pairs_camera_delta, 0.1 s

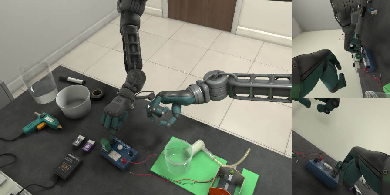R -117 131 855, -26 96 11, -37 1 -93, 0, tips 21 44 80, 17 48 125, 6 44 74, -10 40 66. L 28 80 758, -49 85 -19, 87 48 -10, 4, tips 18 -33 106, 18 -61 108, 7 -43 74, -10 -40 66. Base. Camera 740, -7 -71 -70

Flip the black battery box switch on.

R: position x=+0 y=-1 z=+0 thumb thumb_x=+0 thumb_y=+0 thumb_z=+0 index index_x=+0 index_y=-1 index_z=+0 middle middle_x=+0 middle_y=+0 middle_z=+0 ring ring_x=+0 ring_y=+0 ring_z=+0 | L: position x=+4 y=-4 z=-4 rotation rx=+1.5 ry=-1.7 rz=+0.2 index index_x=+0 index_y=+0 index_z=+0 middle middle_x=+0 middle_y=+0 middle_z=+0 ring ring_x=+0 ring_y=-1 ring_z=-1
